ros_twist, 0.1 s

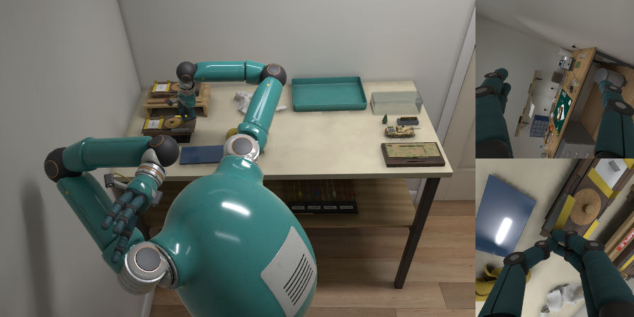R 461 -424 127, 22 -8 -97, 88 -41 24, 0, tips 0 -4 144, 12 4 146, -12 3 146. L 27 301 473, -24 96 -13, 32 -5 -95, 126, tips 0 75 145, 12 -74 147, -12 -74 147. Camera -477 577 1131, 43 -60 -68, -85 -53 -7

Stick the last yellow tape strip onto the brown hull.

right_twist: {linear: {x: 0.000, y: 0.005, z: -0.005}, angular: {x: 0.00, y: 0.00, z: 0.00}}
right_gripper: {position: 0.000}
right_thumb: {thumb_x: 0.000, thumb_y: 0.000, thumb_z: 0.000}
right_index: {index_x: 0.000, index_y: 0.000, index_z: 0.000}
right_middle: {middle_x: 0.000, middle_y: 0.000, middle_z: 0.000}
left_twist: {linear: {x: 0.000, y: 0.000, z: 0.000}, angular: {x: 0.00, y: 0.00, z: 0.00}}
left_gripper: {position: 0.126}
left_thumb: {thumb_x: 0.000, thumb_y: 0.000, thumb_z: 0.000}
left_index: {index_x: 0.000, index_y: 0.000, index_z: 0.000}
left_middle: {middle_x: 0.000, middle_y: 0.000, middle_z: 0.000}
